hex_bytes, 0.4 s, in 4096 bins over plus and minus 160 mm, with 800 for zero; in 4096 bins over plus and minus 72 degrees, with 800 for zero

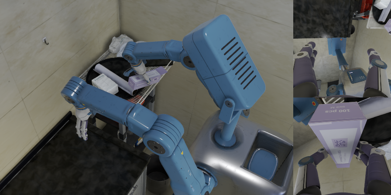R 19 1147 1137, 27 94 20, -57 -1 82, 51, tips 0 -36 145, 12 32 146, -12 32 147. L -176 959 716, 13 97 22, 50 -26 83, 126, tips 0 75 145, 12 -74 147, -12 -74 147. Camera 2338, 2 75 66, 100 -3 0

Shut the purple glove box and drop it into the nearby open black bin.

88159D78091683DB52B6D8008008008008008008008008007BB825A6B7197F7806000800800800800800800800800800
